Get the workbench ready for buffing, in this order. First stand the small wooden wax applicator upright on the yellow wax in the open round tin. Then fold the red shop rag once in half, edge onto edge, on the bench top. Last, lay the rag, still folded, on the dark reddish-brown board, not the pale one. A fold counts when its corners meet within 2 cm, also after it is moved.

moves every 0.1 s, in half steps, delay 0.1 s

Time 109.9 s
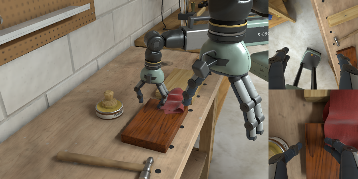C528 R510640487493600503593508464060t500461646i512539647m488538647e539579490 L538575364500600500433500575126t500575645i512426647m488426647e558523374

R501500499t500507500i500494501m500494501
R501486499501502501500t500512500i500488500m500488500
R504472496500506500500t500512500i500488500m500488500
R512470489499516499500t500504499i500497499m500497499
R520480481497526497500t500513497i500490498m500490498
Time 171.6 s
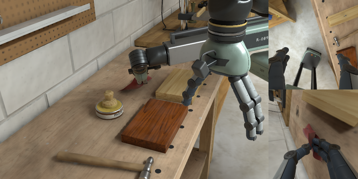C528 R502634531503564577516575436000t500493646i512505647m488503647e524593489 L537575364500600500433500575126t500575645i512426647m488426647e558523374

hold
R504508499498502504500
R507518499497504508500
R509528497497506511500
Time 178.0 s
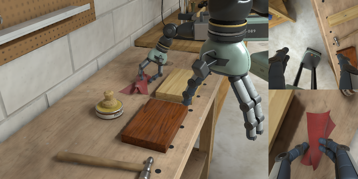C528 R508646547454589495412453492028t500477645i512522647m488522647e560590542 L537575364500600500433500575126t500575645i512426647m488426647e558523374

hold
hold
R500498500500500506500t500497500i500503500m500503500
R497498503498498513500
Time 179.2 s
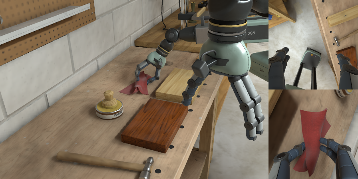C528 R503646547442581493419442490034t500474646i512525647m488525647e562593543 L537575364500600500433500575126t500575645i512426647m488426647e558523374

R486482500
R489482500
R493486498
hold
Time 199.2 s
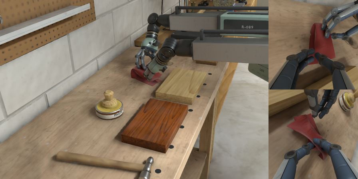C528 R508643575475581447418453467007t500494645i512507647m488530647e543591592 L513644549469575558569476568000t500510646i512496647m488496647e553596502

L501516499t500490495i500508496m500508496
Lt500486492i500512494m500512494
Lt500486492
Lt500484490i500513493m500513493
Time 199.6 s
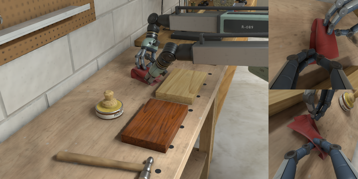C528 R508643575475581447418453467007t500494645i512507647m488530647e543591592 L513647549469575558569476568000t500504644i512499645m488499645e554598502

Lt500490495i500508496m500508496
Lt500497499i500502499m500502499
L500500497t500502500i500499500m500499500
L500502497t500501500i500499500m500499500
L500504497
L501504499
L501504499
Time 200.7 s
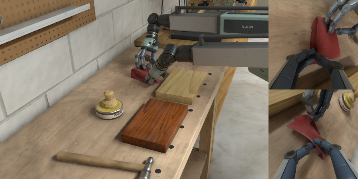C528 R508643575475581447418453467007t500494645i512507647m488530647e543591592 L513649549469575558569476568000t500506644i512497646m488498646e554599502

Lt500479488i500519491m500518491
Lt500477485i500520489m500519489
Lt500478486
L500500497
Li500517490
L500500497
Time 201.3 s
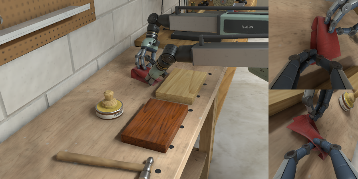C528 R508643575475581447418453467007t500494645i512507647m488530647e543591592 L513649549469575558569476568000t500503643i512501645m488501645e553599502

R503494500500498503500 L501500499
R510488505498498507500 L501502499m500517491
R517482509498498513500
R521480513498496516500
R522478515500496517500
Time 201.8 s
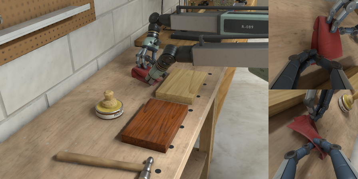C528 R509641576472579446421449466007t500495645i512507647m488530647e547590594 L513649549469575558569476568000t500503643i512501645m488502645e553599502

R522478515500496517500
R521478513500496517500
R519480512500496517500
R514484509
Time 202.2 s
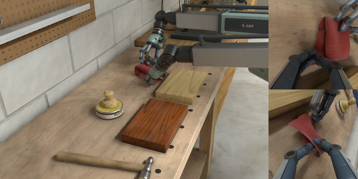C528 R513638579466576445427441465007t500495645i512507647m488530647e554589596 L513649549469575558569476568000t500503643i512501645m488503645e554599502

R508490506501498507500
hold
hold
hold
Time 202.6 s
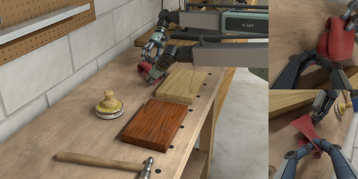C528 R514636580463575445430438463007t500495645i512507647m488530647e556589597 L513649549469575558569476568000t500503643i512501645m488503645e554599502

L500502497
hold
Lm500515491
hold
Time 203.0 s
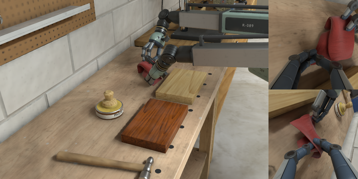C528 R514636580463575445430438463007t500495645i512507647m488530647e556589597 L513649549469575558569476568000t500503643i512501645m488503644e554599502

hold
hold
hold
hold
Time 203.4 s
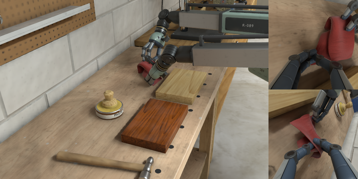C528 R514636580463575445430438463007t500495645i512507647m488530647e556589597 L513649549469575558569476568000t500503643i512501645m488503644e553599502

hold
hold
hold
hold
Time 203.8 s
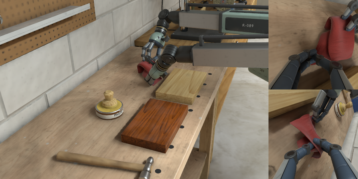C528 R514636580463575445430438463007t500495645i512507647m488530647e556589597 L513649549469575558569476568000t500503643i512501645m488503644e553599502

hold
hold
hold
hold
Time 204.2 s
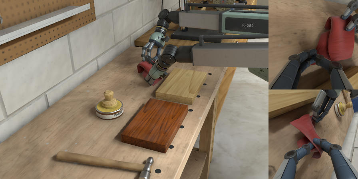C528 R514636580463575445430438463007t500495645i512507647m488530647e556589597 L513649549469575558569476568000t500503643i512501645m488503644e553599502

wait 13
R504492502497502500500t500499500i500498499m500495500
R510488505494502500500
R514484506493504498500
R515484505493504498500m500495500
R514484506492504497500m500495500
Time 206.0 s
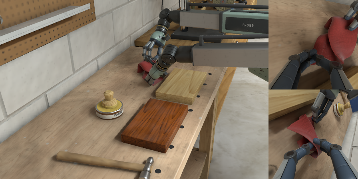C528 R516635581462573443429438467006t500493645i512507647m488525647e557588599 L513649549469575558569476568000t500503643i512501645m488503644e553599502

R515484507492502500500m500495500
R515482507492502500500m500495500
R515482505493504498500m500495500
R514484506492504497500m500495500
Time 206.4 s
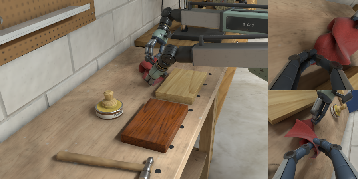C528 R518632582462570440429436471003t500493645i512507647m488520647e560587601 L513649549469575558569476568000t500503643i512501645m488503644e553599502

R514484506492504497500m500495500
R514484506493502498500m500495500
R513484505493504498500m500495500
R508488503m500495500
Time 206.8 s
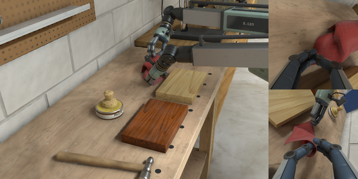C528 R521630583461568438427436476000t500493645i512507647m488514647e562586603 L513649549469575558569476568000t500503643i512501645m488503644e553599502

Rm500495500
Rm500495500
Rm500495500
Rm500495500
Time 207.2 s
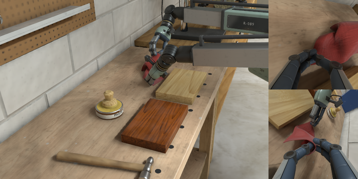C528 R522629584461567437426436478000t500493645i512507647m488509647e563586604 L513649549469575558569476568000t500503643i512501645m488503644e553599502

Rm500495500
Rm500494500
R500498497i500499500m500493499
Rt500505498i500495498m500495497
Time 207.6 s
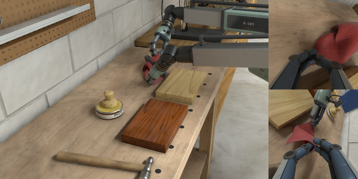C528 R522629584461567437426436478000t500492646i512507647m488505648e563586604 L513649549469575558569476568000t500503643i512501645m488503644e553599502

R499498496t500511495i500492496m500492495
Rt500515493i500489495m500489494
hold
hold
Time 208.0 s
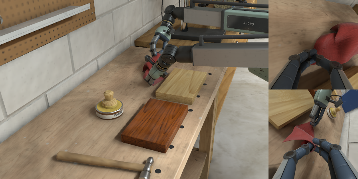C528 R521629584461567437426436478000t500493645i512506647m488505647e563586604 L513649549469575558569476568000t500503643i512501645m488503644e553599502

hold
hold
hold
R502494496504494504500
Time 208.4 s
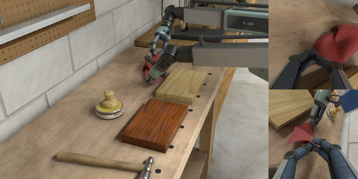C528 R521629584461567437426436478000t500493645i512506647m488504647e563586604 L513649549469575558569476568000t500503643i512501645m488503644e553599502

R503492494510488510500
R505488490517482517500
R505486487521478522500
R505484487523474525500
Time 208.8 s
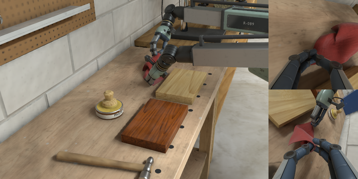C528 R522628583461568438433433468000t500493645i512506647m488504647e563584602 L513649549469575558569476568000t500503643i512501645m488503644e553599502

R505482487523472525500
R505482487523470525500
R503482486523472525500
R503482486525472526500
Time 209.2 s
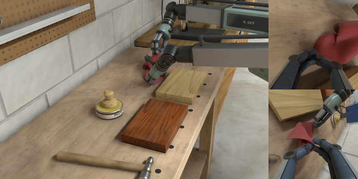C528 R523625581461571441450430449000t500493645i512506647m488504647e565581598 L513649549469575558569476568000t500503643i512501645m488503644e553599502

R506482486525472526500
R506482486525472526500
R506482486523472525500
R505482487523472525500
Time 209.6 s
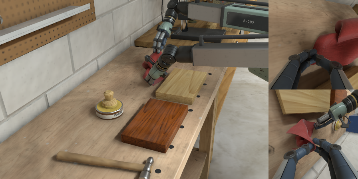C528 R524622579459573445471433432000t500493645i512506647m488504647e567578594 L513649549469575558569476568000t500503643i512501645m488503644e553599502

R505482487525472523500
R505484487526472525500
R506484486525472526500
R506484486525470526500
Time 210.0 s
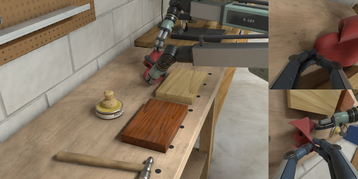C528 R524620578457575449493441419000t500493645i512506647m488504647e569575590 L513649549469575558569476568000t500503643i512501645m488503644e554599502

R506482486523470525500
R505482487523472525500
R505484487522474523500
R503486489519478520500
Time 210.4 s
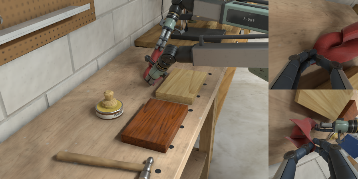C528 R525617576454575452516454413000t500493645i512506647m488504647e572573587 L513649549469575558569476568000t500503643i512501645m488503644e554599502

R503488492515482516500
R502492493510490510500
hold
hold
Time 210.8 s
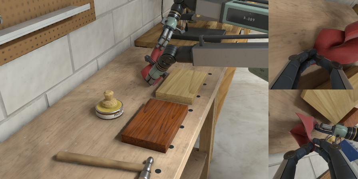C528 R526616575452575454529464411000t500493645i512506647m488504647e573572585 L513649549469575558569476568000t500503643i512501645m488503644e554600502

hold
hold
hold
hold
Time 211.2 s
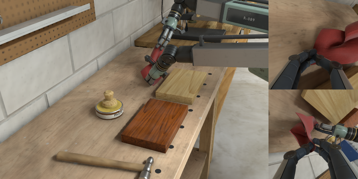C528 R526616574452575454529464411000t500493645i512506647m488504647e573572585 L513649549469575558569476568000t500503643i512501645m488503644e554600502

hold
L500482492
R500496500 L502464482
R499490499503504494500 L507444466
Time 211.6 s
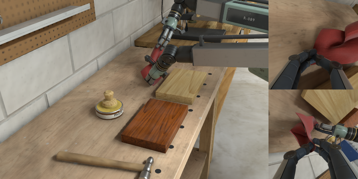C528 R526616574452575454529464411000t500493645i512506647m488504647e573572585 L513648549469576558569476568000t500503643i512501645m488503645e554598501

R497482500506510492500 L513438452
R492474500510518485500 L517436440
R489466503513524479500 L517440434t500492497i500504497m500503498
R484460504516528474500 L517446437t500496498i500501498m500500499
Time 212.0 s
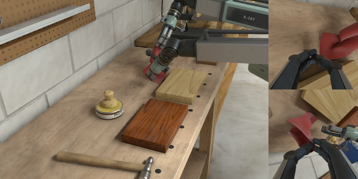C528 R525613575454579460520466408000t500493645i512506647m488504647e571566582 L515638541469575558569476568000t500503643i512501645m488503645e557589493

R484458504516530474500 L516454447t500498499i500499499m500498500
R483458505516530474500 L511470465t500500499i500499500m500498500
R483458508516530474500 Lt500502500i500498500m500497500
R479458509515530472500
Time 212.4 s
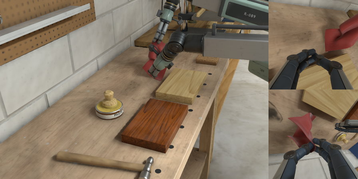C528 R522607577462589476499473404000t500493645i512506647m488504647e564556576 L517631533469575558569476568000t500505644i512498646m488499646e559584487

R477458514515530472500 Li500499500
R476456515516530474500 Lt500502500m500498501
R476454515518530472500 L500498497
R474454513516530474500
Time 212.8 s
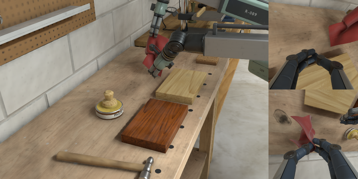C528 R518600580474596490478484404000t500493645i512506647m488504647e553546572 L517631533469575558569476568000t500505643i512497645m488498645e559584487

R476456512516528474500
R480464511513524479500
R486472508510518485500
R493484504506510492500
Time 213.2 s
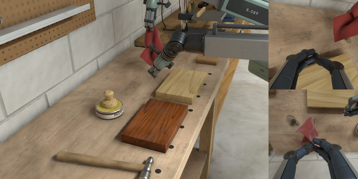C528 R515593582488599502461497408000t500493645i512506647m488504647e542539570 L517631532469575558569476568000t500507643i512497646m488497646e559584487

hold
R500496497501502499500 Lt500499500
Li500501500m500501500
hold
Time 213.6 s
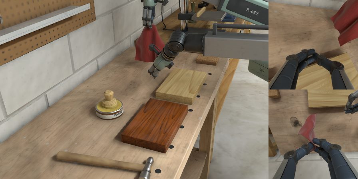C528 R514592583491599504458500409000t500493645i512506646m488504647e541539569 L517631532469575558569476568000t500506643i512497646m488497646e559584487

hold
hold
Lt500499500
hold
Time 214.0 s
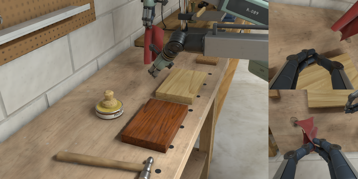C528 R514592583491599505457500409000t500493645i512506646m488504647e541539569 L517631532469575558569476568000t500506644i512497646m488497646e559584487

hold
hold
Li500501500m500501499
hold
